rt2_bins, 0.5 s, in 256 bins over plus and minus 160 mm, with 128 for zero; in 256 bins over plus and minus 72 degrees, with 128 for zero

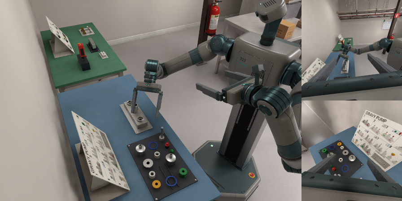R 644 -274 239, 57 40 -71, 49 -87 -10, 128. L 547 37 577, -24 -92 -31, -97 22 9, 128. Base. Camera 1185 405 1076, -50 -57 -65, -75 66 -1

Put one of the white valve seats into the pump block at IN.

0 133 184 91 120 131 135 0 128 128 128 128 128 128 0 128 128 128
